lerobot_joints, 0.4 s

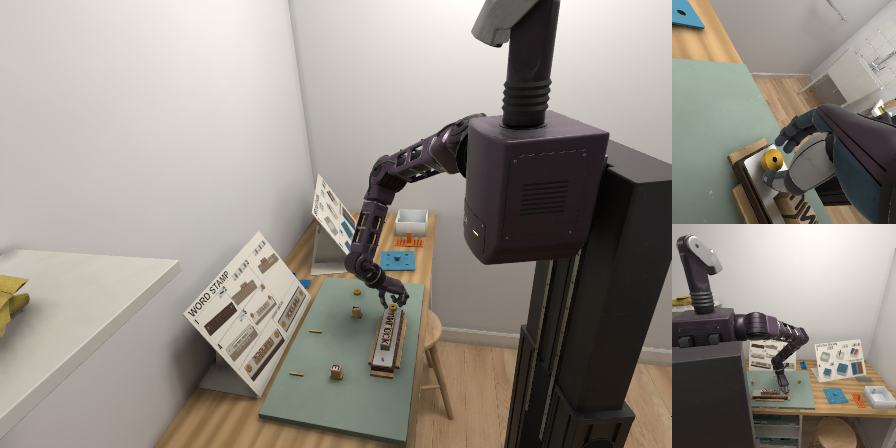R joints 52 54 -112 89 -97 71 28, 243 -315 77, 0 0 -100, -97 -22 0, 29, tips 13 18 104, 20 60 105, 5 60 105, -8 34 55, -18 33 49. Torso joints 888. Base. Camera 324 617 835, 6 -89 -45, -99 -1 -11
{"j1.pos": 52.1, "j2.pos": 53.6, "j3.pos": -112.3, "j4.pos": 88.8, "j5.pos": -97.3, "j6.pos": 70.8, "j7.pos": 27.6, "grip.pos": 36, "thumb_x.pos": 12.9, "thumb_y.pos": 18.3, "thumb_z.pos": 104.4, "index_x.pos": 19.7, "index_y.pos": 60.0, "index_z.pos": 105.3, "middle_x.pos": 5.0, "middle_y.pos": 60.2, "middle_z.pos": 105.0, "ring_x.pos": -8.0, "ring_y.pos": 34.2, "ring_z.pos": 55.0, "little_x.pos": -17.7, "little_y.pos": 33.3, "little_z.pos": 49.5, "t1.pos": 888.4, "forward.pos": 0.0, "left.pos": 0.0, "turn_left.pos": 0.0}

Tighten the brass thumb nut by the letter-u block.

{"j1.pos": 55.5, "j2.pos": 47.9, "j3.pos": -125.0, "j4.pos": 97.2, "j5.pos": -121.5, "j6.pos": 74.9, "j7.pos": 18.0, "grip.pos": 36, "thumb_x.pos": 12.8, "thumb_y.pos": 18.4, "thumb_z.pos": 104.4, "index_x.pos": 19.7, "index_y.pos": 59.4, "index_z.pos": 105.2, "middle_x.pos": 5.0, "middle_y.pos": 59.7, "middle_z.pos": 104.9, "ring_x.pos": -8.0, "ring_y.pos": 34.2, "ring_z.pos": 55.0, "little_x.pos": -17.9, "little_y.pos": 33.3, "little_z.pos": 49.0, "t1.pos": 888.6, "forward.pos": -0.1, "left.pos": 0.0, "turn_left.pos": 0.0}
